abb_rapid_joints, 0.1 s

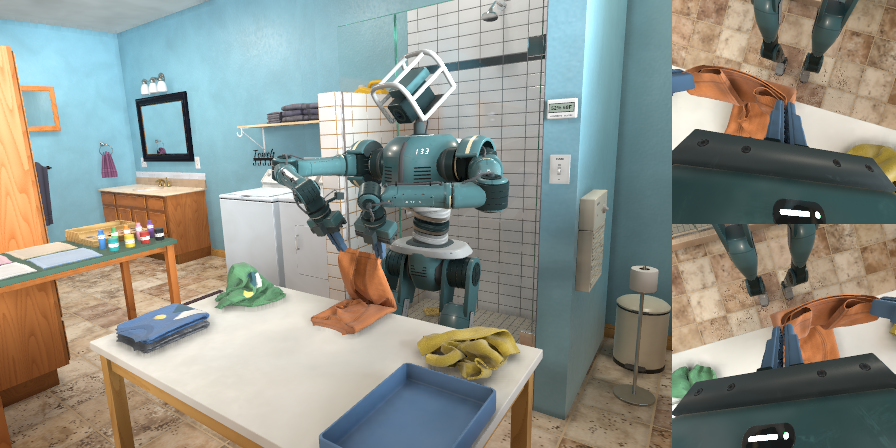R joints 92 28 -100 90 121 -86 60, 396 -72 1034, -46 18 -87, 7 98 16, 5. L joints 80 29 -84 90 111 -95 65, 396 71 1031, -46 -18 -87, -9 98 -16, 3. Torso joints 478. Base. Camera 1447 776 1382, -76 -62 -20, -63 78 -5
T_ROB_R: MoveAbsJ [92.2,28.3,-100.0,89.9,121.3,-86.1,59.9], vmax, fine, tool0;
T_ROB_R: g_MoveTo 4.6;
T_ROB_L: MoveAbsJ [80.3,28.7,-84.0,89.9,110.9,-94.9,65.1], vmax, fine, tool0;
T_ROB_L: g_MoveTo 3.2;
Set_torso [478.3];
Set_base [0.0,0.0,0.0];

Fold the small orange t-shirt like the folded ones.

T_ROB_R: MoveAbsJ [90.4,25.8,-100.1,83.2,120.2,-87.2,56.0], vmax, fine, tool0;
T_ROB_R: g_MoveTo 6.7;
T_ROB_L: MoveAbsJ [79.5,26.2,-84.4,83.2,109.5,-95.6,60.8], vmax, fine, tool0;
T_ROB_L: g_MoveTo 0.0;
Set_base [-0.1,0.0,0.0];
